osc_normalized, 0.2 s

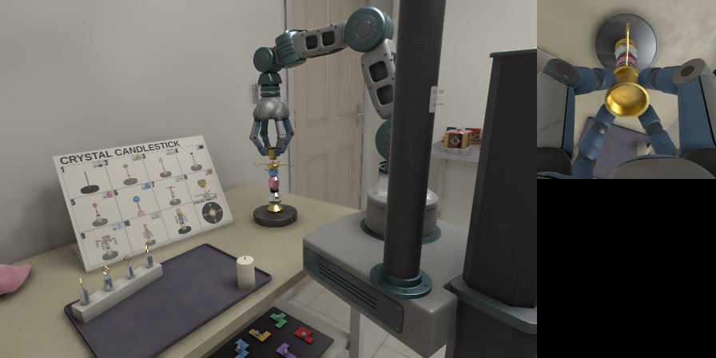R 503 24 233, 0 0 -100, -99 13 0, 41, tips 0 -29 157, 30 0 157, 0 30 157, -29 0 157. Base. Camera -323 558 421, 82 -51 -28, -54 -84 -4

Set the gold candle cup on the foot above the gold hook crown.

[0.000, -0.001, -0.043, 0.000, 0.000, 0.000, 0.68, 0.000, 0.000, 0.000, 0.000, 0.000, 0.000, 0.000, 0.000, 0.000, 0.000, 0.000, 0.000, 0.000, 0.000, 0.000]
